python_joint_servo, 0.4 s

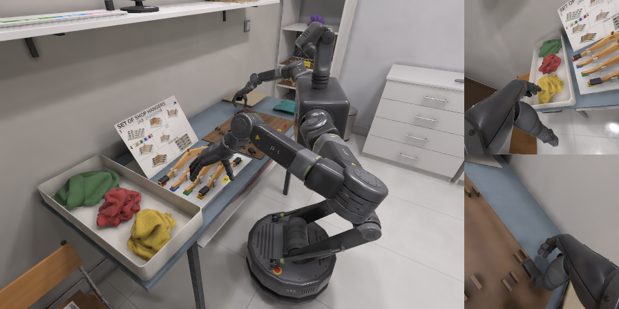R joints 69 88 -88 64 125 -36 -40, 411 -680 72, 0 0 -100, 100 -3 0, 45, tips 15 17 125, 23 77 126, 6 77 125, -10 40 66, -22 39 59. L joints 66 101 -42 131 86 -71 36, 355 380 295, 0 0 -100, -100 0 0, 96, tips 15 12 123, 21 -106 124, 4 -106 125, -13 -107 122, -28 -104 102. Torso joints 252. Base. Camera 195 985 806, 13 -81 -57, -99 -16 0
right.servo_j([1.204, 1.536, -1.545, 1.121, 2.173, -0.627, -0.694])
right.gripper.move(0.045)
right.move_thumb(0.015, 0.017, 0.125)
right.move_index(0.023, 0.077, 0.126)
right.move_middle(0.006, 0.077, 0.125)
right.move_ring(-0.010, 0.040, 0.066)
right.move_little(-0.022, 0.039, 0.059)
left.servo_j([1.145, 1.759, -0.731, 2.292, 1.505, -1.233, 0.630])
left.gripper.move(0.096)
left.move_thumb(0.015, 0.012, 0.123)
left.move_index(0.021, -0.106, 0.124)
left.move_middle(0.004, -0.106, 0.125)
left.move_ring(-0.013, -0.107, 0.122)
left.move_little(-0.028, -0.104, 0.102)
torso.move(0.252)
base.move(0.000, 0.000, 0.000)

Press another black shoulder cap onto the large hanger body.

right.servo_j([1.106, 1.472, -1.568, 1.047, 2.334, -0.544, -0.821])
right.gripper.move(0.038)
right.move_thumb(0.015, 0.022, 0.125)
right.move_index(0.023, 0.072, 0.126)
right.move_middle(0.006, 0.074, 0.125)
right.move_little(-0.021, 0.039, 0.060)
